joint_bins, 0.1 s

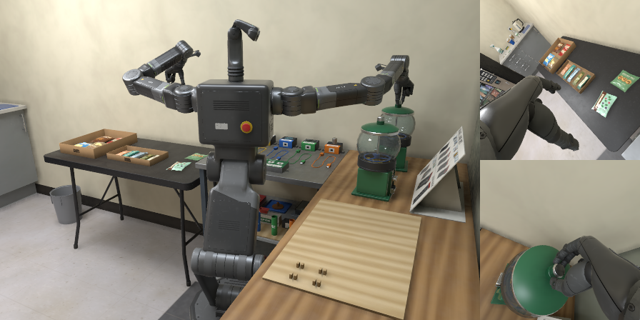R joints 103 73 -84 51 79 -70 1, 477 -701 337, -1 -1 -100, 90 -43 0, 23, tips 14 26 125, 24 64 126, 6 64 126, -10 40 66, -21 39 59. L joints 108 68 -79 106 65 -115 82, 428 428 403, 0 0 -100, -54 -84 0, 96, tips 15 12 123, 24 -104 125, 6 -106 125, -10 -40 66, -21 -39 60. Torso joints 388. Base. Camera -1524 -365 718, 92 21 -33, 22 -98 -2

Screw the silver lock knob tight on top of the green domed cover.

134 123 116 133 108 116 176 16 129 130 127 127 126 127 128 127 127 128 128 128 128 128 128 128 128 128 128 128 128 128 255 128 128 128 128 128 128 128 128 128 128 128 128 128 128 128 128 128 128 128
